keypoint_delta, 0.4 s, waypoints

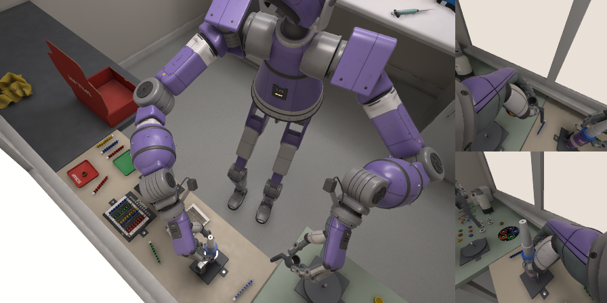R -18 771 200, 62 78 -2, -5 1 -100, 17, tips 15 24 124, 15 69 125, 7 44 71, -10 41 62. L 180 659 145, -65 75 -7, -10 0 99, 20, tips 15 -29 125, 21 -65 125, 4 -65 126, -12 -60 122. Base. Camera 1737, 3 83 55, 100 -4 0

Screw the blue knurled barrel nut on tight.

R514501542486500403464500441t502514497i502482495m500500495r500501496 L500500500501500485498500515t501490498i500508498m500503499r500500500 B500500500
